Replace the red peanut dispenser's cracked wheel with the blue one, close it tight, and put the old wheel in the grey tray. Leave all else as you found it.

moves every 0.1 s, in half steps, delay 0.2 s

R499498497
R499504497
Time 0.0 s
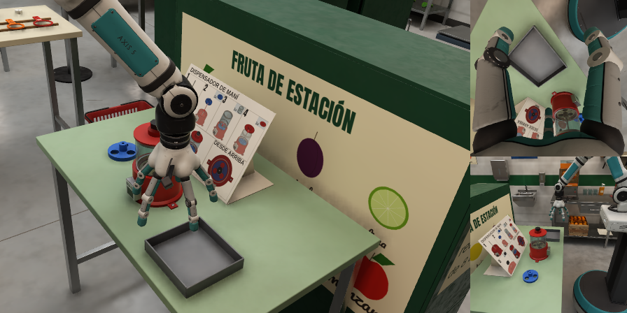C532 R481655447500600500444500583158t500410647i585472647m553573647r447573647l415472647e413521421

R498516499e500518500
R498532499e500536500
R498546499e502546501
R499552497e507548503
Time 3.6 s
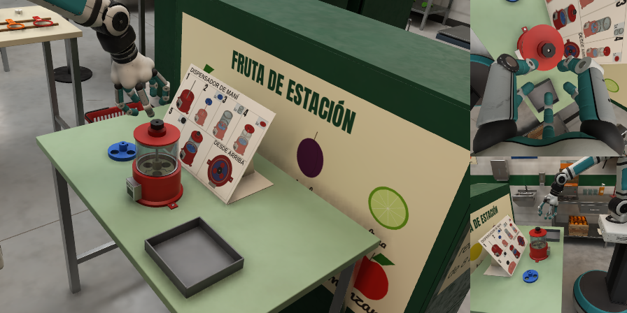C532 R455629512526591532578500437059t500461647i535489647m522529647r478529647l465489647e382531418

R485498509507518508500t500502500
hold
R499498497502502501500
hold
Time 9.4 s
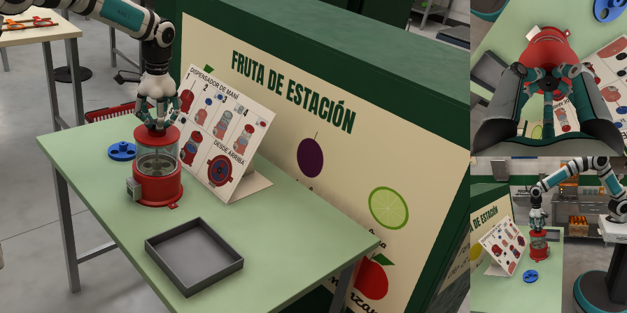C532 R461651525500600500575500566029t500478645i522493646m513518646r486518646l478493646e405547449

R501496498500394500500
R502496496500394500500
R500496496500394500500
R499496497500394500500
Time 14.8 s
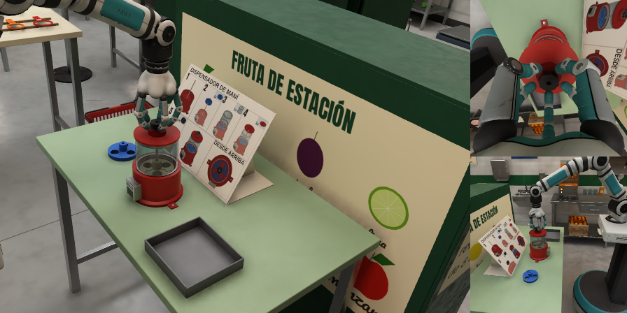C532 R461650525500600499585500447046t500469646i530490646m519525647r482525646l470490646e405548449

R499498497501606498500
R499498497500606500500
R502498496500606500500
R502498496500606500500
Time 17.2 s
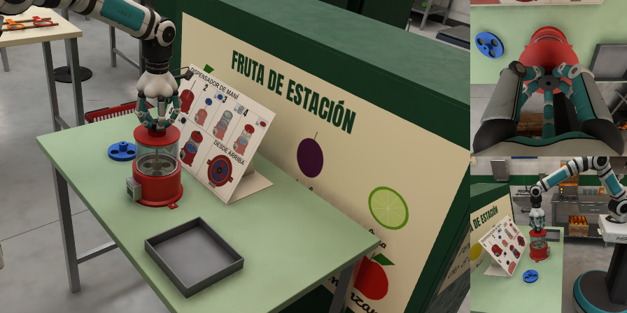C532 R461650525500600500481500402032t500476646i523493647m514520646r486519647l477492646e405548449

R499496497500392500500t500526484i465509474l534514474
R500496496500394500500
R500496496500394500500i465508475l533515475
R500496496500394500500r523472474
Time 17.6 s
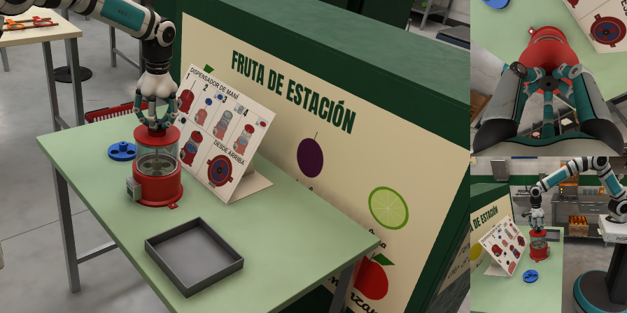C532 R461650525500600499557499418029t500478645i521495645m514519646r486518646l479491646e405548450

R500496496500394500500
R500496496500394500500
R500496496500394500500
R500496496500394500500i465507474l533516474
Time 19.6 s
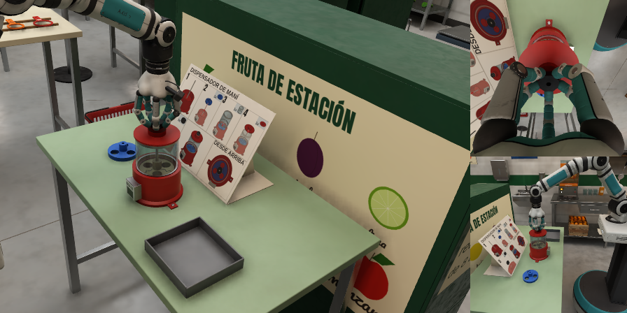C532 R461650525500600500401500514029t500478645i521494645m514518646r487518646l478492646e405548449

R499496497502394501500
R499496497501422498500
R499496497501464498500
hold
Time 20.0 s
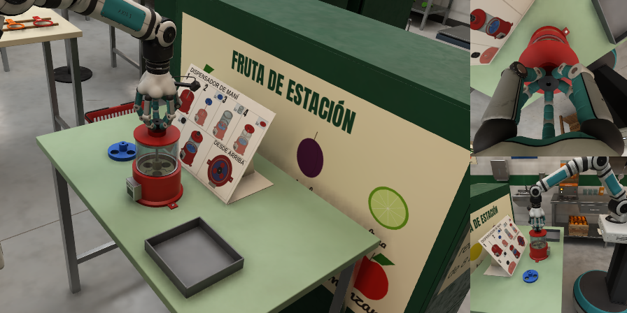C532 R461650525500600500422500437029t500478645i521494645m514518646r487518646l478493646e405548449

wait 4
R499494497
hold
hold
Rt500518490i474506484m481479484r518479483l525512484
Rt500505497i491501496m494493496r506493496l508504496
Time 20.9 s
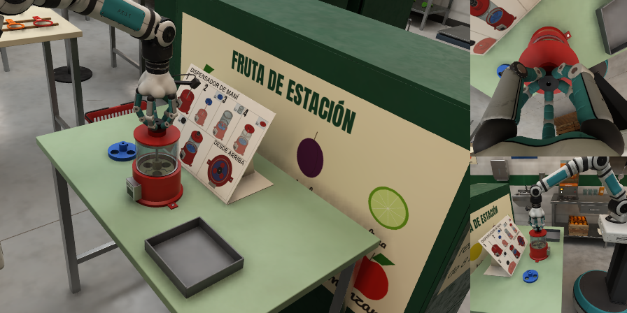C532 R461650525500600500425500434029t500478645i521494646m515519646r487519646l478493646e405547449

R499494497500502500500t500499500i500499500m499500500r500500501l499500500
Rm500500499r500501500
Ri500500499m500500499r500500499
R500498496500508500500t500500499i500500499m500500499r500500499l500500499
R500498496500546500500t500497499i502499499m501502499r499502499l498500499
R499498497500584500500t500494500i506498500m502505500r496505500l494498500
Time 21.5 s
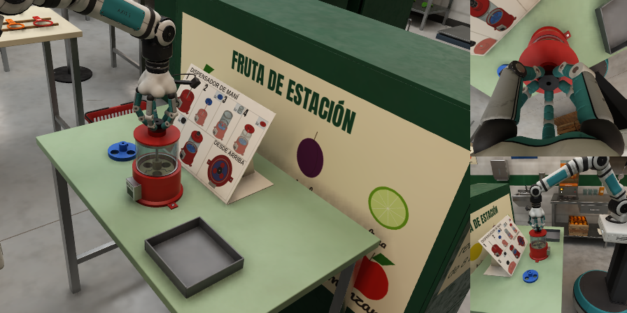C532 R461650525500600500424500435034t500475646i524493646m516520646r486520647l476492646e405547449

R499498497500602500500t500493501r495506500
R499498497500606500500t500496501i504498501r496503501
R499498497500606500500
R499498497500606500500r500499500
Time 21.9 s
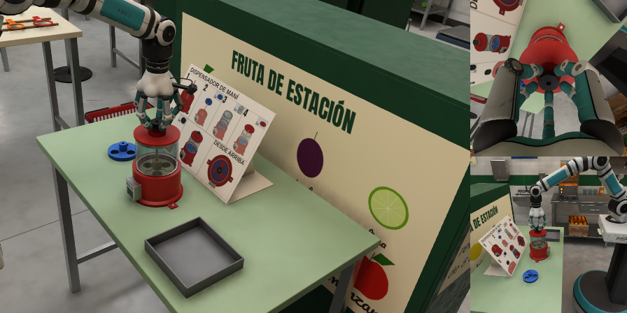C532 R461650525500600500402500481044t500470646i528491646m518524646r483525646l472491646e405547449

R499498497500606500500r501500500
R499498497500606500500
R499498497500606500500
R499498497500606500500
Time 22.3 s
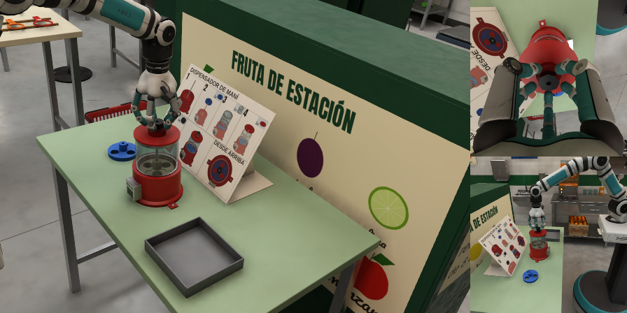C532 R461650525500600500418500557047t500468646i529490646m518525646r481526647l470490646e405547449

R500496496500606500500
R500496496500606500500
R499498497500606500500
R499498497500606500500
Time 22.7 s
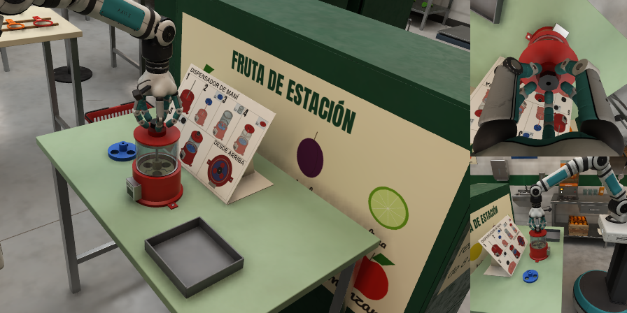C532 R461650525500600500493500600047t500468646i529490646m518525646r482526647l470490646e405547449

R501498498501606498500
R501498498501606498500
R499498497500606500500
R499498497500606500500
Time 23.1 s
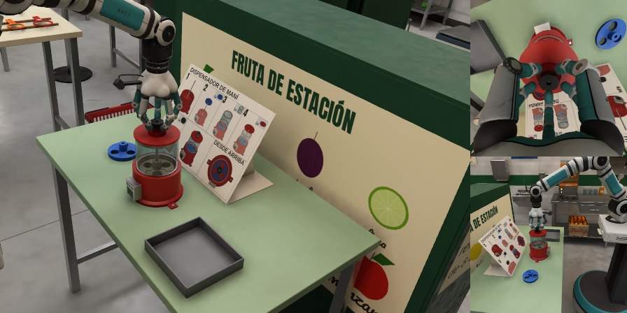C532 R461650525500600500559500581047t500468646i529490646m518525646r482526647l470490646e405547449

R499498497500606500500
R499498497502606501500
R500498496502606501500
R500496496500606500500
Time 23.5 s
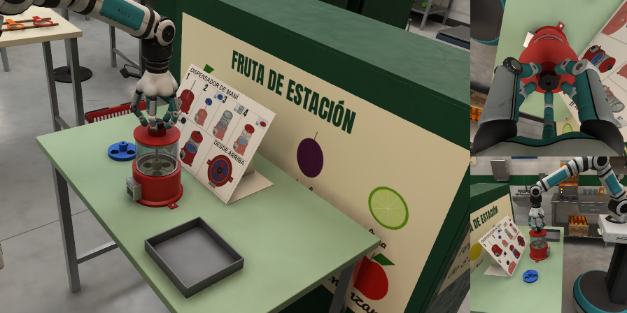C532 R461650525500600499600500505047t500468646i529490646m518525646r482526647l470490646e405548449

R499496497500606500500
R499498497500606500500
R499498497500606500500
R499498497500606500500
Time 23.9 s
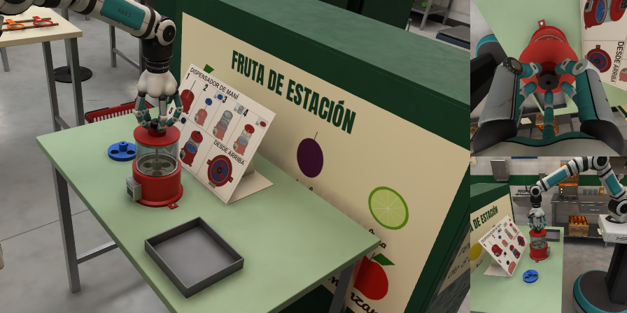C532 R461650525500600500580500440047t500468646i529490646m518525646r482526647l470490646e405547449

R499498497500606500500
R499498497500606500500
R499498497500606500500
R499498497500580500500
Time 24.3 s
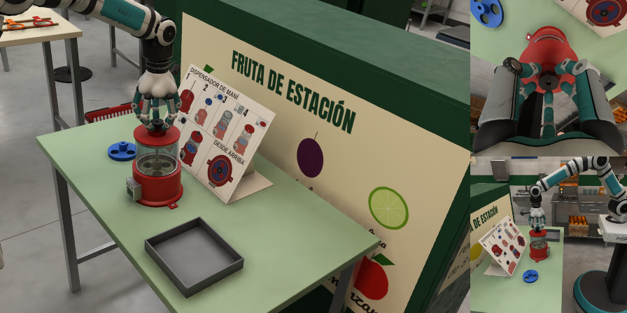C532 R461650525499600500513500401047t500468646i529490646m518525646r482526647l470490646e405548449

R500498496501536498500
hold
R499496497500500500500
hold
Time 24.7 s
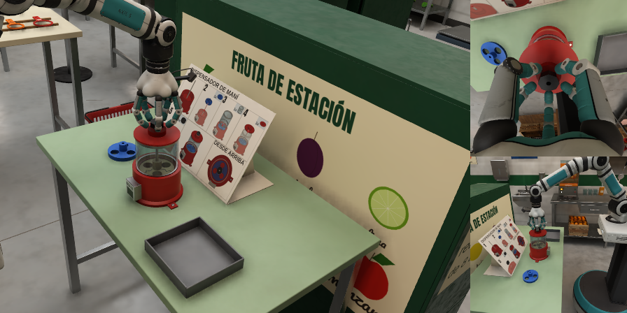C532 R461650525500600500458500409047t500468646i529490646m518525646r482526647l470490646e405547449

Rr500499500l499500500
Rt500503500i497501500m498497500r502496500l503501500
Rt500505500i496502500r503496500
R499498497500498500500i496502500m497496500r503496500l504501500
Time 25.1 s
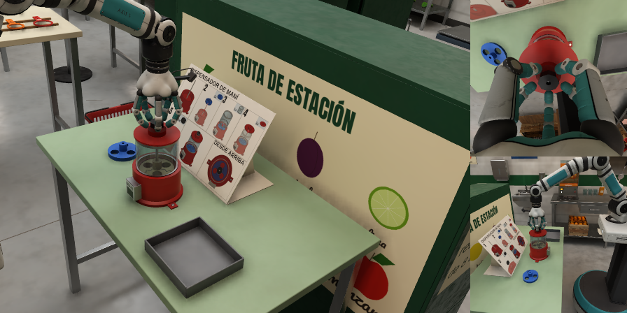C532 R461650525500600500458500409047t500468646i529490646m518525646r482526647l470490646e405547449

Rt500505500i495501500m497496500r503496500l504501500
Rt500504500i495501500m497496500r503496500l504501500
R499498497500498500500t500504500i495501500m497496500r502498500l504501500
Rt500499500i500500499m497496500r500500499l504502500
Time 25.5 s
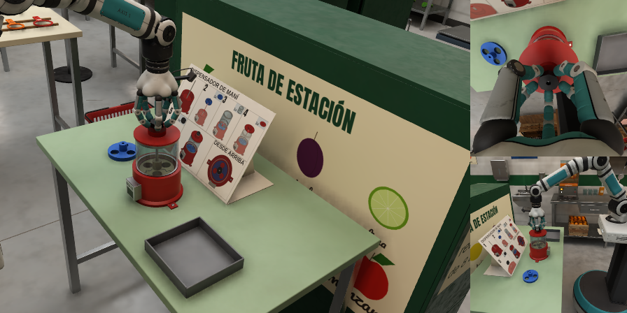C532 R461650525500600500459500409037t500473646i525492647m516521646r485521647l474491646e405547449

R499500497500498500500t500499500i500500499m500500499l504502500
R499500497500472500500t500508497i490504495m495492495r507490495l508503496
R499498497500430500500t500519491i475508487m486480486r516478486l522507487
R499498497500402500500t500521489i471509483m483476483r518475483l526509483
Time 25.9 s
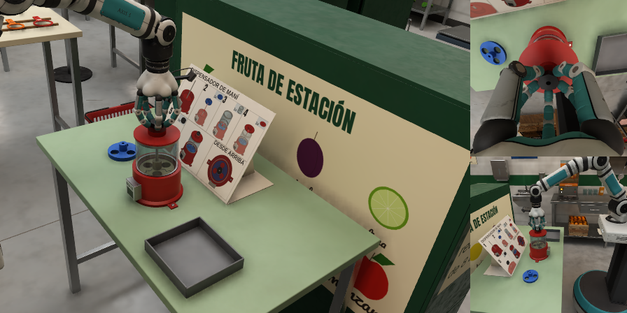C532 R461650525500600500460499408035t500474647i524492647m514519647r485521647l477492647e405548449

R499496497502394501500t500521488i471509482m483475482r518475481l527509482
R499496497502394501500t500525485i467511477m481472477r521471476l531511477
R499496497500394500500t500527483i464512474m479469474r523468473l534512474
R499496497500394500500i465512474m480470474
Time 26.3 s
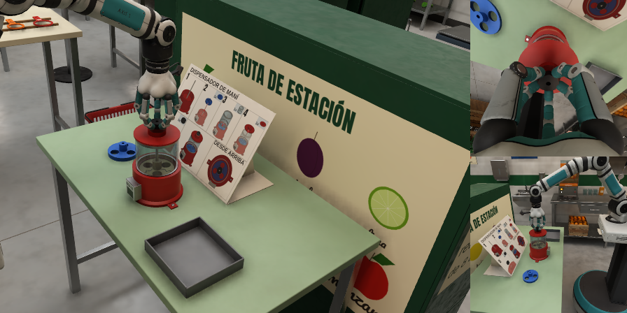C532 R461650525499600500532500405030t500477646i521493646m512518646r486519646l478493646e405548449

R499496497500394500500r522468473
R497496497500394500500
R498496495502394501500
R500496496502394501500
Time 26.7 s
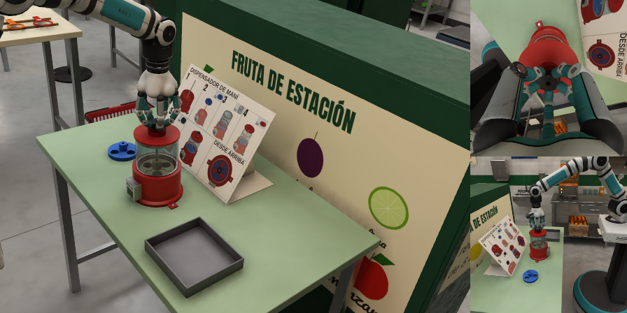C532 R461650525500600499585500447029t500477646i521493646m512518646r487519646l478493646e405548449

R500496496500392500500
R500496496500392500500
R500496496500394500500
R500496496500394500500
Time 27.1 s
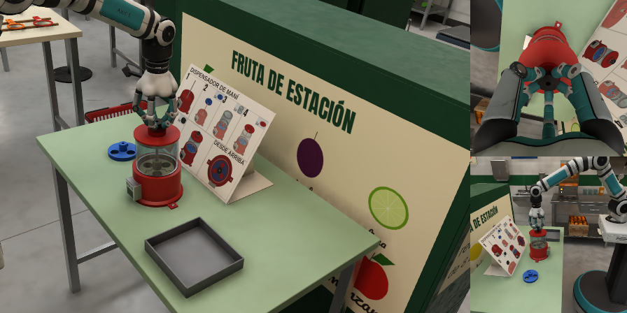C532 R461650525500600500597500524029t500477646i521493646m512518646r487519646l478493646e405547449

R500496496500394500500
R500496496500394500500
R500496496500394500500
R500496496500394500500m481469474r521467472
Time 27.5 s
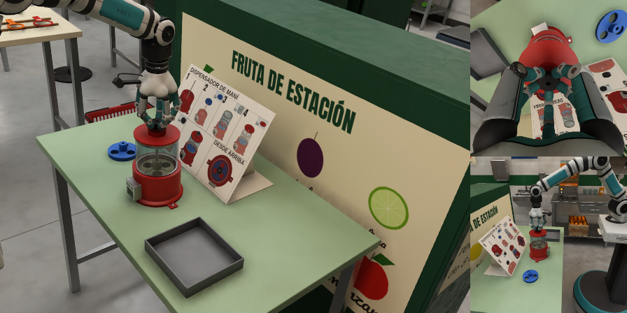C532 R461650525500600500551500586029t500477646i521493646m512518646r487519646l478493646e405547449

R502496496500394500500
R502496496500394500500
R502496496500394500500
R502496496500394500500
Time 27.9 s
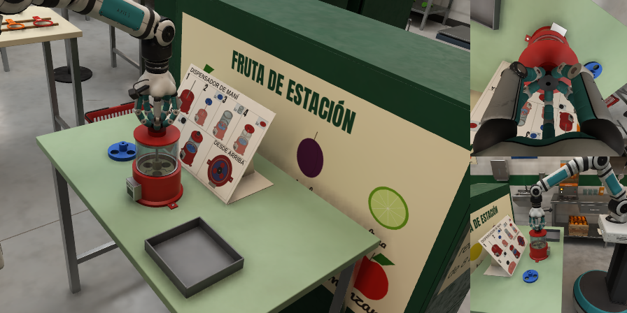C532 R461650525500600500474500597029t500477646i521493646m512518646r487519646l478493646e405547449

R501496498500394500500
R501496498501394498500
R501496498501394498500
R501496498500394500500
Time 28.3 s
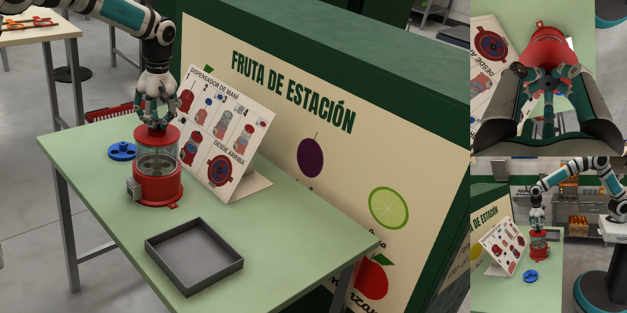C532 R461650525499600500413499549029t500477646i521493646m512518646r487519646l478493646e405547449

R501496498500392500500
R501496498500392500500i465513474m482469475l533513475
R499496497500408500500
R499496497500448500500
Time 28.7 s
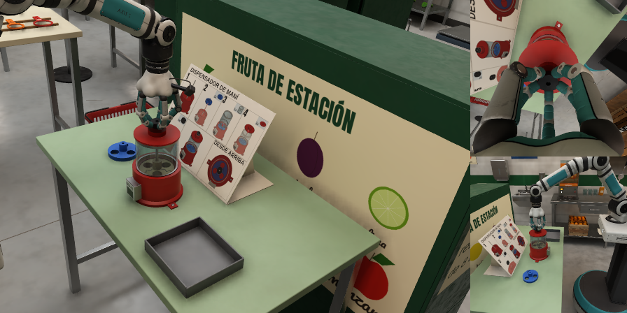C532 R461650525500600500404499472029t500477646i521493646m512518646r487519646l478493646e405547449

R499496497502482501500
hold
hold
Rt500518490i476509485m487478486r514476484l523509486
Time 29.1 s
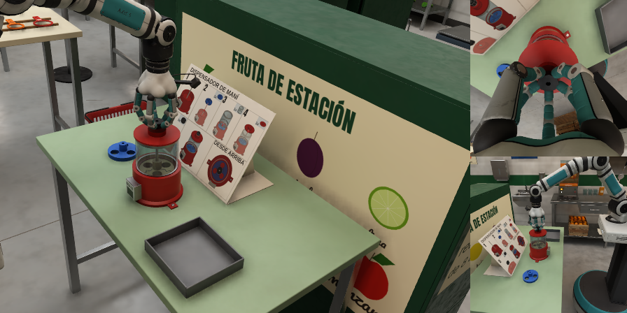C532 R461650525499600500425499434029t500477646i521493646m512518646r487519646l478493646e405547449

R499496497501502498500t500504498i494502497m497494497r504494497l506502497
Rt500499500i500500501m500500499r500500501l499500500
R499496497500502500500i500500499m500500499r500500499
Rt500500499i500500499m500500499r500500499
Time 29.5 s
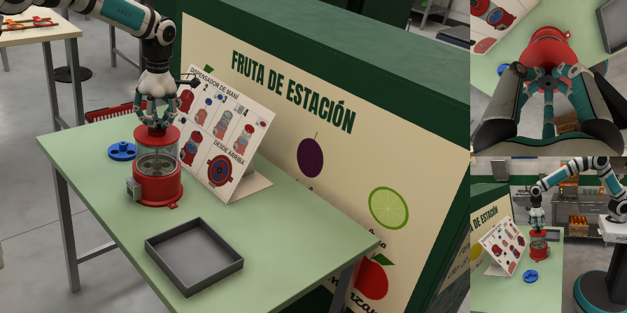C532 R461649525500600500424500435031t500476646i522492646m513519646r486520647l477492646e405547449

R499498497500508500500t500500499i500500499m500500499r500500499l500500499
R499498497500544500500t500497500i502500500m502502500r498502500l497499500
R499498497500584500500t500494500i507499500m504506500r496505500l494498500
R499498497500604500500i507499500m504505501l494498500
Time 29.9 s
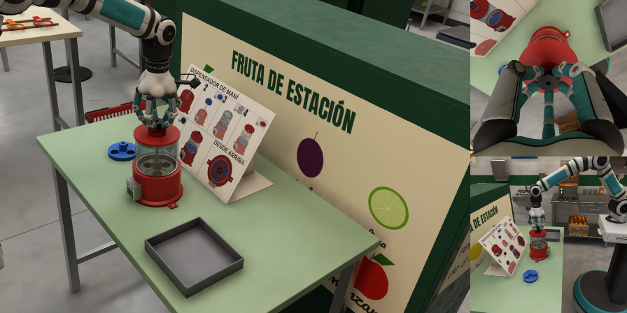C532 R461649525500600500420500440035t500474646i524491646m514520646r485522647l476492646e405547449

R499498497500606500500t500497500r498503500l497499500
R499498497500606500500i502499500
R499498497500606500500
R499498497500606500500i499500500m501500500
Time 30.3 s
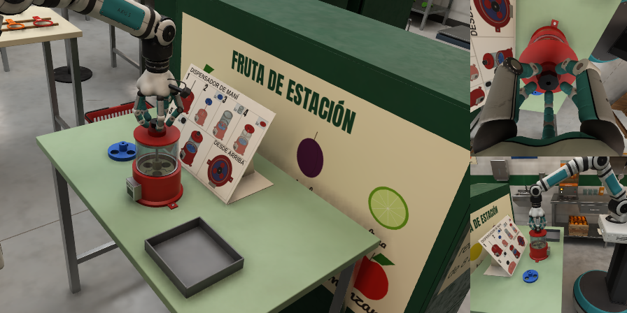C532 R461649525500600500401500511046t500468646i530490646m518525646r482526647l470490646e405547449

R499498497500606500500
R501498498500606500500
R501498498500606500500
R500498496500606500500
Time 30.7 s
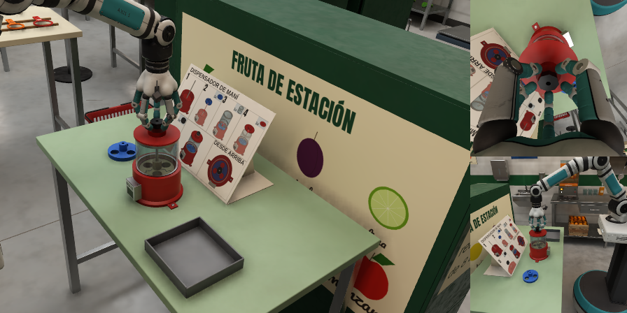C532 R461649525500600500439500579047t500468646i530490646m518525646r482526647l470490646e405547449

R500496496500606500500
R499496497500606500500
R499498497500606500500
R499498497500606500500
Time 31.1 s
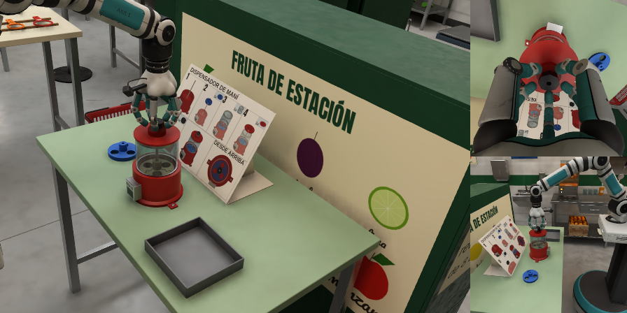C532 R461649525500600500513500599047t500468646i530490646m519525646r482526647l470490646e405547449

R499498497500606500500
R499498497500606500500
R499498497500606500500
R499498497500606500500
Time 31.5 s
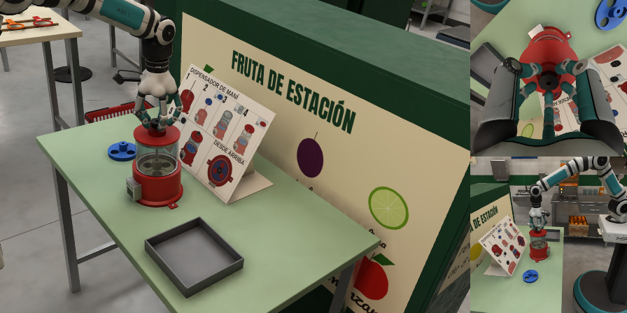C532 R461649525500600500580500560047t500468646i530490646m519525646r482526647l470490646e405547449

R499498497500606500500
R499498497501606498500
R500498496501606498500
R500498496500606500500
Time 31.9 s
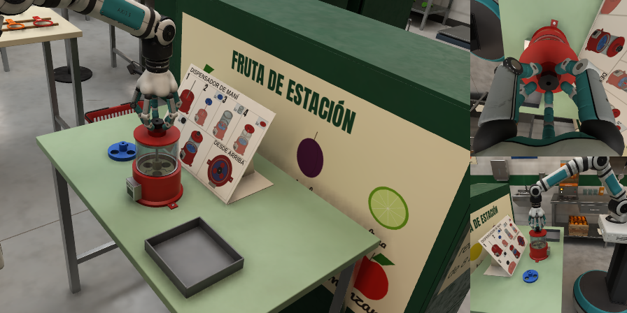C532 R461649525500600499599500485047t500468646i530490646m519525646r482526647l470490646e405548449

R501496498502606501500
R499498497500606500500
R499498497500606500500
R499498497500606500500
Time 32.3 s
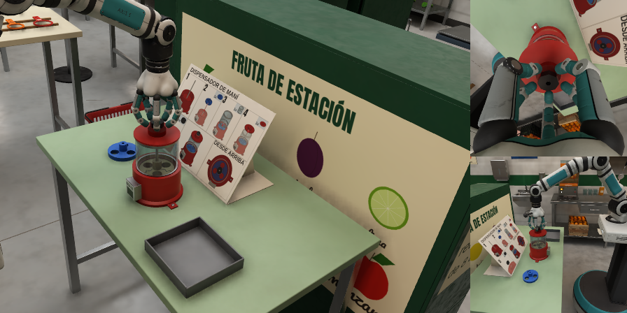C532 R461649525500600500558500419047t500468646i530490646m519525646r482526647l470490646e405547449

R499498497500606500500
R499498497500606500500
R499498497501580498500
R500498496501536498500
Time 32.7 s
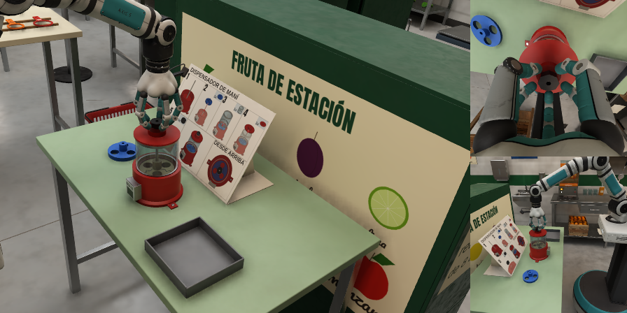C532 R461649525499600500483500401047t500468646i530490646m519525646r482526647l470490646e405548449

R499496497500508500500
hold
R499498497l499500500
Rt500503500i497501500m498497500r502497500l503501500
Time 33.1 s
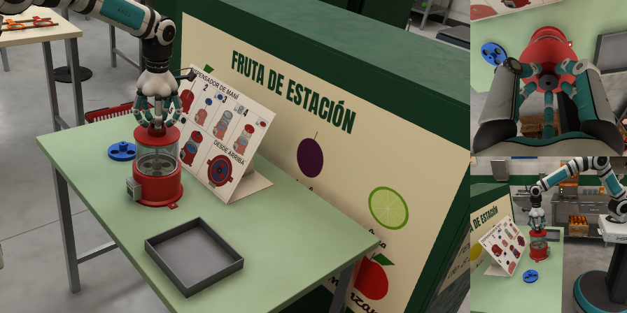C532 R461649525500600500458500409047t500468646i530490646m519525646r482526647l470490646e405547449

Rt500504500i496501500m497496500r503496500l504501500
R499498497500498500500t500504500i496501500r503496500
Rt500504500i496501500m497496500r503496500l504501500
R499498497500498500500t500504500i496502500m497496500r503496500l504501500
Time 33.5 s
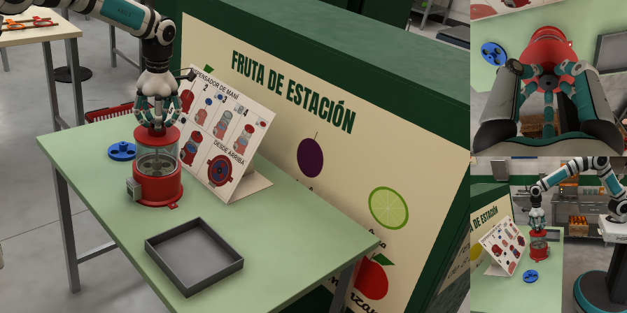C532 R461649525500600500458500409040t500471646i527491646m517523647r484523647l473491646e405547449

Rt500504500i496502500m497496500r503496500l504501500
Rt500504500i495502500m499500500r503495500l499500500
R499498497500498500500t500505498i492503496m494492496r505492496l508503496
R499498497500470500500t500515492i478507487m485480486r514481486l523508487
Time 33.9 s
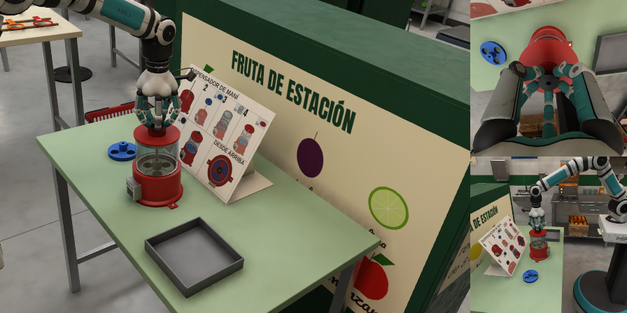C532 R461649525500600500459499409033t500475647i524492647m515520647r486520647l475492647e405547449

R499498497500428500500t500525484i466511475m479471475r521471474l534511476
R499496497502402501500t500526483i465510473m478470473r522470472l535512474
R499496497502396501500r522471473l534511475
R499496497500394500500i465509475
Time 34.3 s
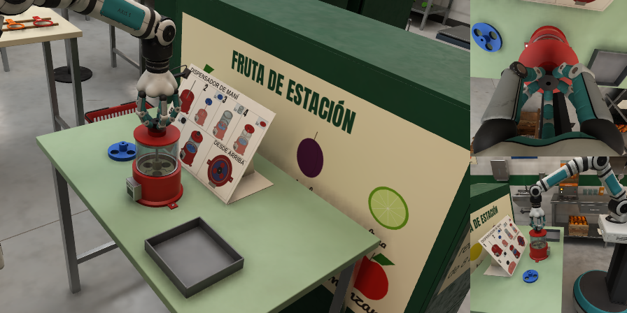C532 R461650525500600499493499400028t500477646i522494646m513518646r487517646l477493645e405548449

R499494497500394500500r523472473
R499494497502394501500l534510476
R499496497502394501500
R499496497500394500500
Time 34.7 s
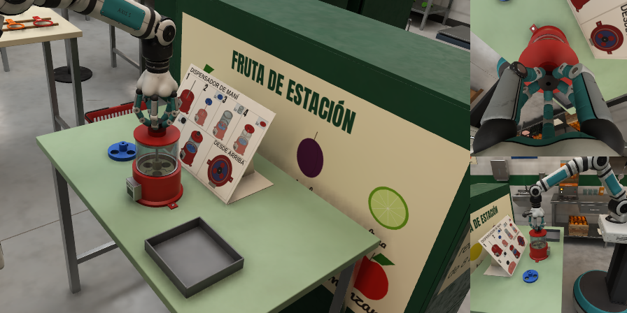C532 R461650525500600499566500425028t500477645i522494646m513518646r487517646l477493645e405548449

R499494497500394500500
R499494497500394500500i465508475r523472473l534509476
R499496497502394501500
R499494497502392501500
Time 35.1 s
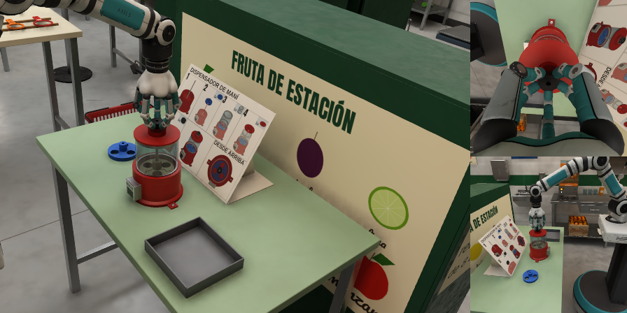C532 R461650525500600499600500494028t500477646i522494646m513518646r487517646l478493645e405547449

R499494497500392500500
R499496497500394500500
R499494497500394500500
R500494496500394500500
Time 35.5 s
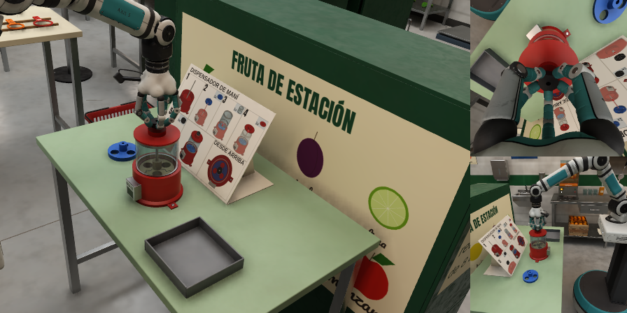C532 R461650525500600500574500568028t500477646i522494646m513518646r487517646l477493645e405547449

R500496496500394500500i465507475r524473473
R500496496500394500500
R500494496500394500500
R500494496500394500500
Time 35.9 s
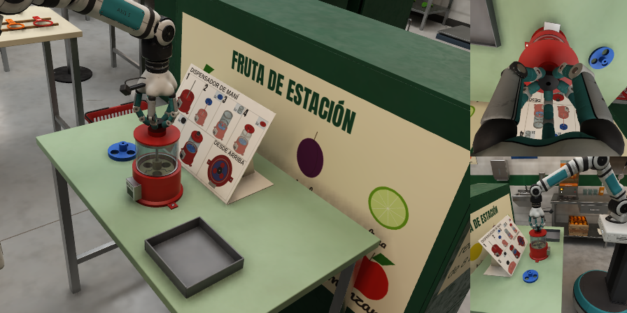C532 R461650525500600500504500600028t500477646i522494646m513518646r487518646l478493645e405547449

R500496496500394500500
R500496496500394500500
R500494496500394500500
R500494496500394500500
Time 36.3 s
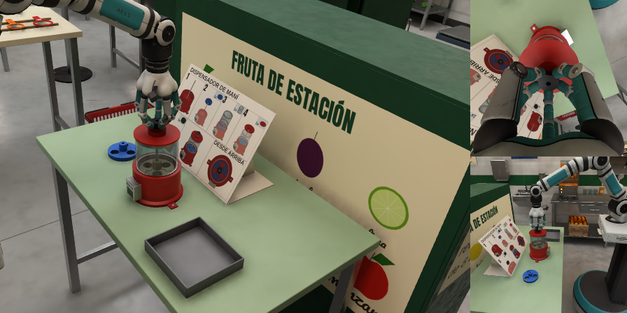C532 R461649525500600500424500566028t500477646i522494646m513518646r487518646l478493645e405547449

R500494496500394500500
R500494496500394500500i465506475r525473473l534508476
R502494496500392500500
R502494496500392500500
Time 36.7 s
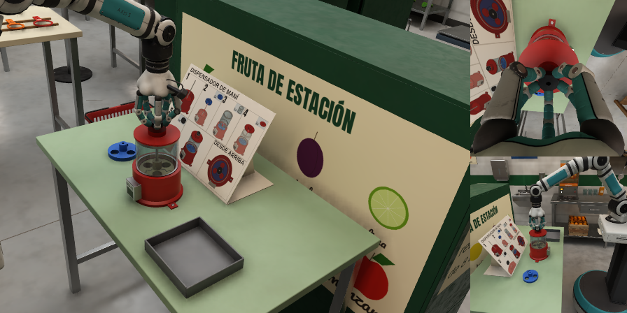C532 R461649525499600500400499502028t500477646i522494646m513518646r487518646l477493645e405547449

R501494498501406498500
R501496498501448498500
R501496498500484500500
hold
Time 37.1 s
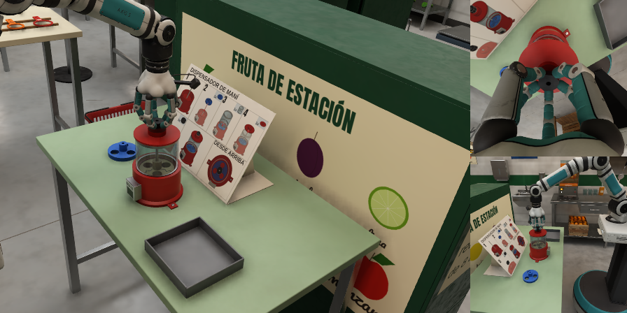C532 R461649525500600500423500436028t500477646i522493646m514518646r487518646l478493645e405547449

hold
Rt500517490i475505485m484480485r517481484l524505486
Rt500504498i493501497m496495497r505495497l506501497
Rt500499500i500500501m500500501r500501500l500500501
Ri501500500m501500500l499500500
R500496496500504500500m500500499r500500499
R500498496500510500500t500499500i500499499m500500499r500500499l500500499
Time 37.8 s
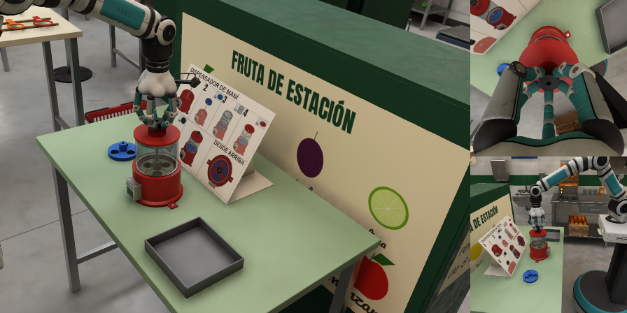C532 R461649525500600500425499434032t500476646i523493646m515519647r486519647l476493646e405547449

R499498497500544500500t500496500i502498499m501502499r499502499l498499499
R499498497501582498500t500493500i505498500m504505500r496505500l495497500
R499498497501600498500t500495500m504506499r495506500l494497500
R499498497500604500500i504499501m502504501r497504501l497498501
